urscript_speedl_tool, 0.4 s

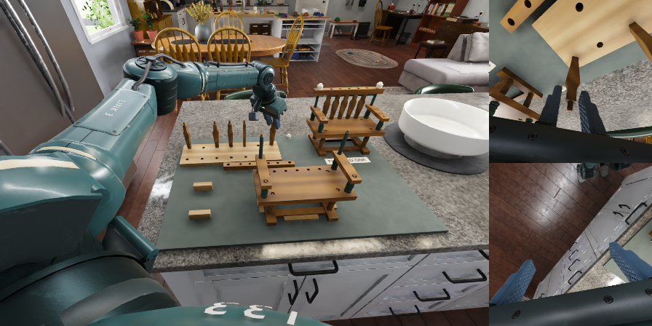R 450 93 -30, 0 100 0, -81 0 59, 110. L 103 378 651, 29 90 31, -72 -1 69, 26. Base. Head 36 41. Camera 500, 0 65 76, 100 0 0

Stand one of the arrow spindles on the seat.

speedl(in_tool([0.000, 0.000, 0.000, 0.00, 0.00, 0.00]), a=5) # right
rq_move(0) # right
speedl(in_tool([-0.001, 0.000, 0.000, 0.01, 0.01, 0.00]), a=5) # left
rq_move(254) # left
set_base([0.000, 0.000, 0.000])
set_head([0.00, 0.00])
